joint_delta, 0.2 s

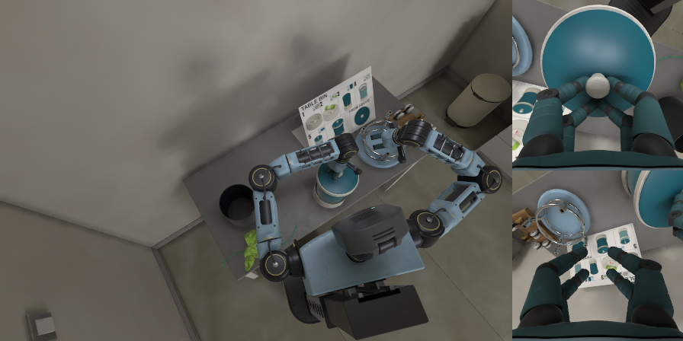R joints 74 70 -42 130 86 -105 -37, 424 -270 360, 42 0 -91, 0 100 0, 26, tips 19 -21 131, 19 21 131, -19 21 131, -19 -21 131. L joints 95 0 -85 88 94 -94 32, 387 -96 249, 0 -1 -100, -57 82 -1, 16, tips 19 16 130, 19 -16 130, -19 -5 130, -19 6 130. Torso joints 669. Base. Camera 3 230 1313, 40 -1 -91, -22 -97 -9

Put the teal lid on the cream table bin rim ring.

R501500500500500499500501t500500500i500501500m500500500r500500500 L500501500501500500500486t500499500i500502499m500502499r500498498 B500500500
